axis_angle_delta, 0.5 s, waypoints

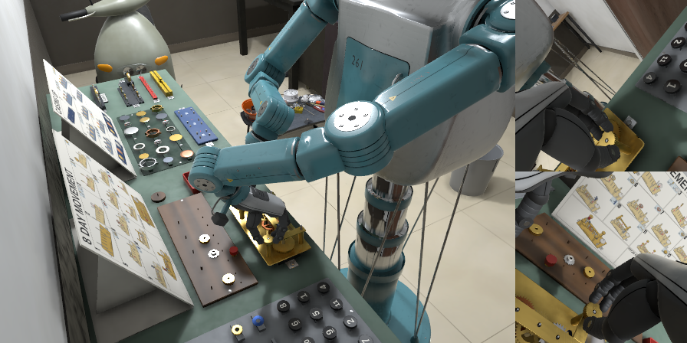R 414 -68 82, -1 1 -100, 100 -5 -1, 16, tips 15 31 124, 24 62 125, 6 62 125. L 414 76 82, 0 -1 -100, 98 -21 0, 17, tips 16 -30 124, 23 -62 125, 6 -62 125. Base. Camera 692 640 717, -34 -73 -59, -89 45 -4

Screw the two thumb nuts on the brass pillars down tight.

right position: 0.0 0.0 0.0; rotation: -0.02 0.00 -1.00 28.3; gripper: 0.1; thumb: 0.2 1.1 -0.3; index: -0.1 -0.4 -0.1; middle: 0.0 -0.4 -0.2
left position: 0.0 -0.1 0.0; rotation: 0.01 -0.01 -1.00 28.2; gripper: 0.2; thumb: -0.3 -0.7 -0.2; index: -0.1 0.5 -0.2; middle: 0.0 0.5 -0.2
